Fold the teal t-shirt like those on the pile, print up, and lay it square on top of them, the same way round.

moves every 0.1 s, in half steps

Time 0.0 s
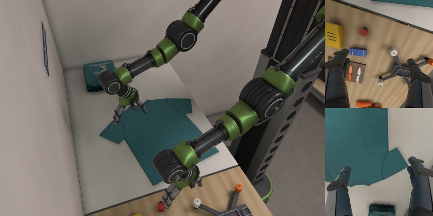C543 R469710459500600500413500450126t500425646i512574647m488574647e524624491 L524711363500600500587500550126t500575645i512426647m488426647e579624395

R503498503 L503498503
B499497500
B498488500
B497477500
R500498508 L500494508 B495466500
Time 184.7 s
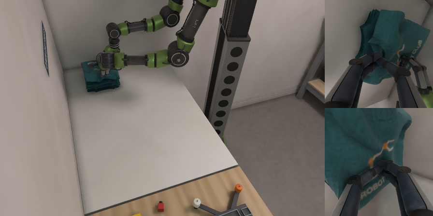C543 R412725583436574478430433476000t500500643i512503645m488502645e517660619 L420719554480591536456459580000t500501644i512499646m488499646e525664521

R500506500
R500506500
R502506501t500516490
R502506501
R502506501
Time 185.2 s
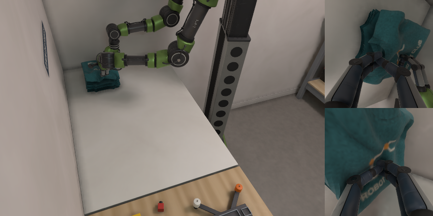C543 R412726583436574478430433476000t500500642i512503645m488502645e516660618 L420719554480591536456459580000t500501644i512499646m488499646e525664521

R502506501
Lt500504501i500497500m500497500
Lt500505501i500496500
Lt500504501i500497500m500497500
Lt500492496i500509497m500508497
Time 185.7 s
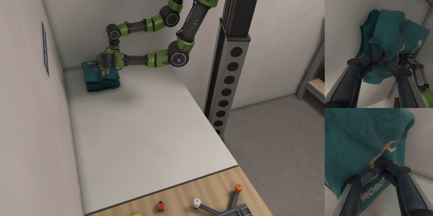C543 R412726583436574478430433476000t500501642i512503645m488502645e516660618 L420719554480591536456459580000t500504644i512496646m488496646e525664521

Lt500485492i500515494m500514494
Lt500482491i500517493m500516493
Li500515492
hold
Lt500504502i500496501m500496501
Lt500505502
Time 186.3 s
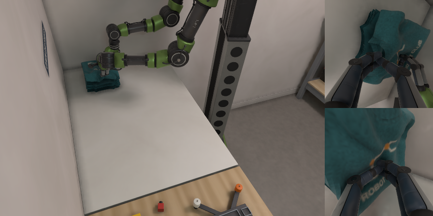C543 R412726583436574478430433476000t500501642i512503645m488502645e516660618 L420719554480591536456459580000t500502644i512498647m488498646e525664521

Lt500504501
Lt500494497i500507497m500506497
Lt500487493i500513494m500512495
Lt500482490i500516492m500516492
Li500515492m500515493
Li500515492
Lt500503501i500498500m500498500
Lt500505502i500496501m500496501
Lt500504501i500497500m500497500
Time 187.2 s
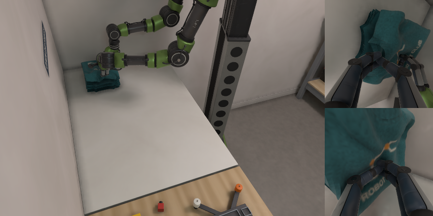C543 R412726583436574478430433476000t500501642i512503645m488502645e516660618 L420719554480591536456459580000t500503644i512497647m488497646e525664521

Lt500502501i500499500m500499500
Lt500498499i500504499m500504499
Lt500491496i500510496m500509496
Lt500485492i500515493m500514494
Lt500483491i500516492m500515493
Lt500499499i500501499m500501499
Lt500504501i500497500m500497500
Lt500504501i500496500m500497500
Lt500501501i500499500m500499500
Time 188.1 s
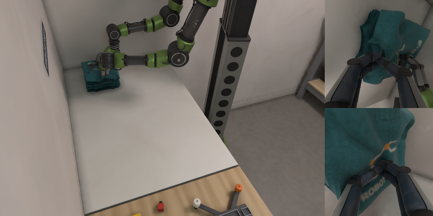C543 R412726583436574478430433476000t500501642i512503645m488502645e516660618 L420719554480591536456459580000t500503644i512496646m488496646e525664521

Lt500501500
L499502504m500501500
L498506507t500501500
L497510511
L498512513t500495498i500506498m500506498
L496514514t500488495i500512495m500511495
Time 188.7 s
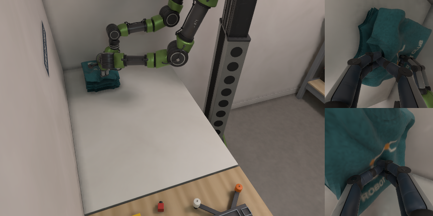C543 R412726583436574478430433476000t500501642i512503645m488502645e516660618 L419721556481591536456459580000t500503643i512498646m488498646e524664521

L496514516t500483492i500516493m500515493
L496514514
L498514513
L499512511
L499510509501500502500t500485492i500515492m500514493
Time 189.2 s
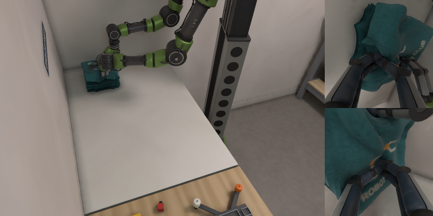C543 R412726583436574478430433476000t500501642i512503645m488502645e516660618 L419724559480591536456459580000t500500643i512499646m488499646e522663522

hold
L501504502
hold
hold
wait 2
L502502501
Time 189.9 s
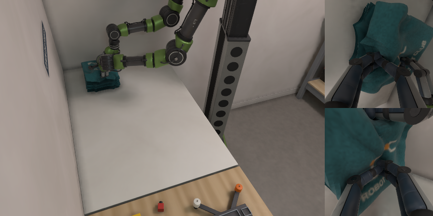C543 R412726583436574478430433476000t500501642i512503645m488502645e516660618 L418724559480591536456459580000t500500643i512499646m488499646e522663522

L502502501499500498500
hold
hold
hold
L502502499
L501502498
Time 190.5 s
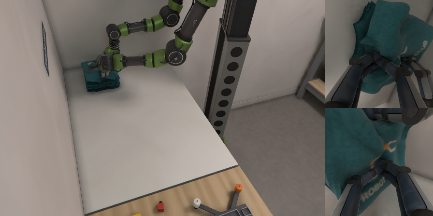C543 R412726583436574478430433476000t500501642i512503645m488502645e516660618 L419725559481591536456459580000t500500643i512499646m488499646e522663522

L503502495
L505500494
L504500493
L505502490
L505502490
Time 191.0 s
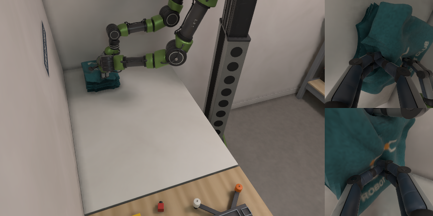C543 R412726583436574478430433476000t500501642i512503645m488502645e516660618 L419725557481591536456459580000t500500643i512499646m488499646e522663522

L505504490
L505502490
L505504488
L505504488
L505504488
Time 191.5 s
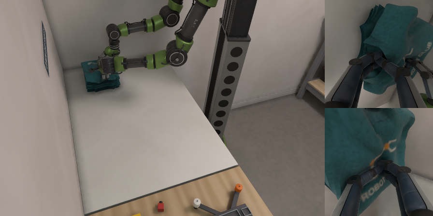C543 R412726583436574478430433476000t500501642i512503645m488502645e516660618 L420726555481591536456459580000t500500643i512499646m488499646e523663521

L505502488
L507502488
L505502490
L505504490
L506504492m500514493
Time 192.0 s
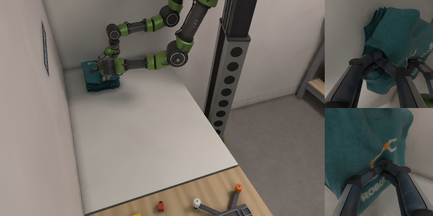C543 R412726583436574478430433476000t500501642i512503645m488502645e516660618 L420727553481591536456459580000t500500643i512499646m488499646e523664520

L504504493
L505504494
hold
hold
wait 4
L502496499
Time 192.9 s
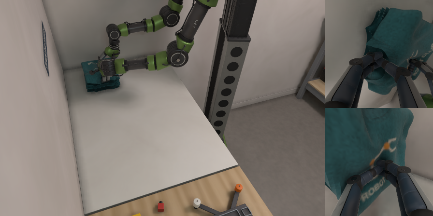C543 R412726583436574478430433476000t500501642i512503645m488502645e516660618 L421728552481591536456459580000t500501643i512500646m488500646e524664520

L502494499
L501486498
L501478496
L496472495500502500500
L492468494
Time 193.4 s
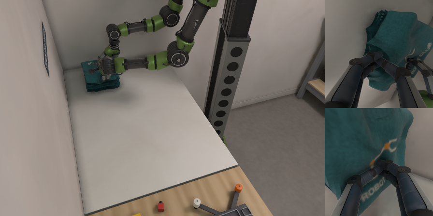C543 R412726583436574478430433476000t500501642i512503645m488502645e516660618 L421724551481591536456460580000t500500643i512500646m488499646e524664520

L483468491500504500500
L474470489500504500500
L467474487500504500500
L464480486500506500500
L462486486t500505502i500496500m500497500
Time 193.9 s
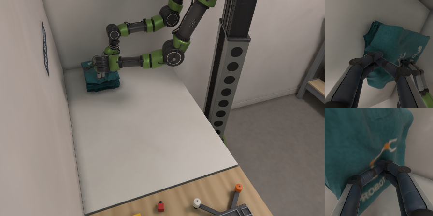C543 R412726583436574478430433476000t500501642i512503645m488502645e516660618 L415719549482591536459459581000t500501644i512499646m488499646e518662519

L463490488499506502500i500496501m500496501
L462492491t500505501i500497500
L462494491500504500500t500503501i500499500m500499500
L464494492500504500500t500502500
L469494493t500501500i500500499m500500499
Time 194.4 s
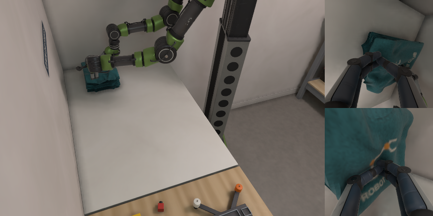C543 R412726583436574478430433476000t500501642i512503645m488502645e516660618 L408718547483591537461459583000t500503644i512496647m488496647e509657518

L476496497
L485498498t500501500
hold
hold
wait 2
L499500498498500501500
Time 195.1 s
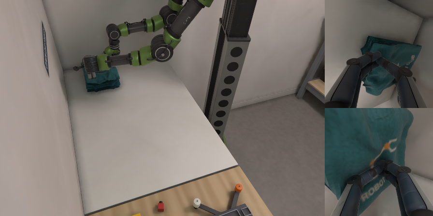C543 R412726583436574478430433476000t500501642i512503645m488502645e516660618 L404718546483591537462459583000t500503643i512496646m488496646e505655517

L500502494496500499500
L501508489495500497500
L502516487495500497500
L502522487495500497500
L501526491495500497500t500502500m500499500
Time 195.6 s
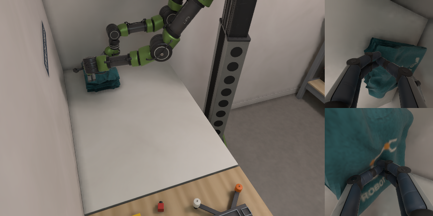C543 R412726583436574478430433476000t500501642i512503645m488502645e516660618 L404721544484593534461463584000t500503643i512496646m488496646e504654517

L501528496i500499500
L501526502
L500522508t500502501
L498514513
L495506518t500500501i500503500m500502500
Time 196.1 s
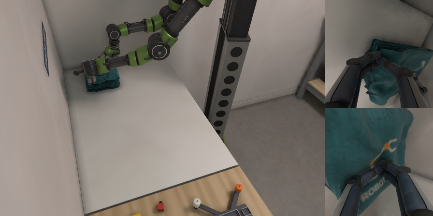C543 R412726583436574478430433476000t500501642i512503645m488502645e516660618 L404726545485593533461464585000t500503643i512496645m488496646e501652517

L496500520t500493498i500508498m500507498
L496496520t500486494i500513495m500513495
L496492520t500484492i500515493m500515493
L494492523
L494492523i500514493
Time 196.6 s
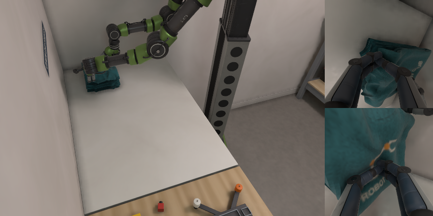C543 R412726583436574478430433476000t500501642i512503645m488502645e516660618 L402725549485593533461464585000t500500643i512499646m488499646e500651518

L494494521i500514493
L495496518
L496500516t500485492i500515493m500514493
L498504515
hold
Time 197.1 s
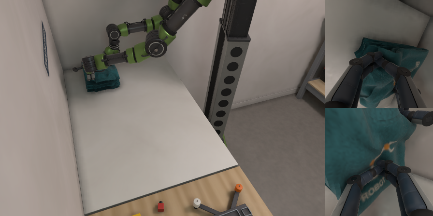C543 R412726583436574478430433476000t500501642i512503645m488502645e516660618 L401725552485593533461464585000t500500643i512500646m488499646e498650520

hold
hold
hold
L501494504
L502490506
L501484510
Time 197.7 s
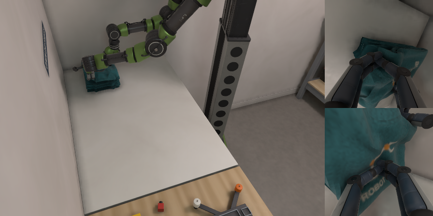C543 R412726583436574478430433476000t500501642i512503645m488502645e516660618 L401725553485593533461464585000t500500643i512500646m488499646e498650520

L500480513
L498480515
L496482516
L496490514
L496498514
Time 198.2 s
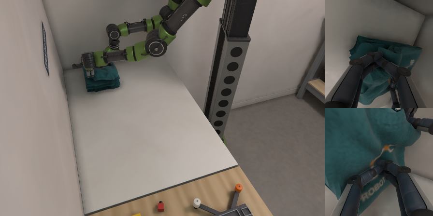C543 R412726583436574478430433476000t500501642i512503645m488502645e516660618 L400722556485593533461464585000t500500643i512500646m488499646e498650521

L499506511
L500512508
L501514504
L501514502
L502512499498500501500
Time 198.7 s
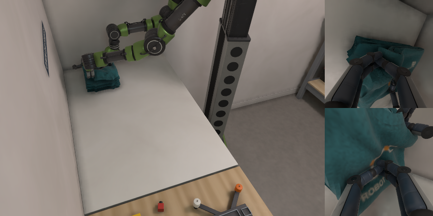C543 R412726583436574478430433476000t500501642i512503645m488502645e516660618 L400724557485593533461464585000t500500643i512500646m488499646e497649522

L502510499
L502508501
hold
hold
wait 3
L504500499
